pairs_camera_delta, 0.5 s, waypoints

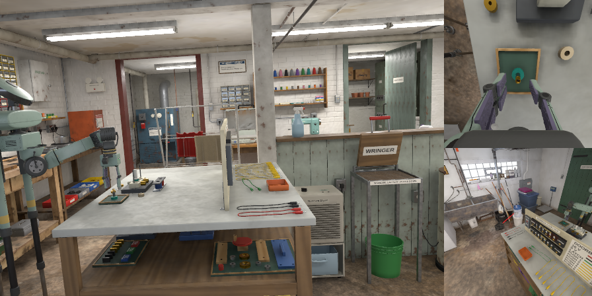R -537 175 1703, 6 99 13, 100 -5 -3, 45. Base. Camera 1316, -6 -99 -13

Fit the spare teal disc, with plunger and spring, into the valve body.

position x=+3 y=+53 z=+7 rotation rx=+0.0 ry=+0.5 rz=-0.3
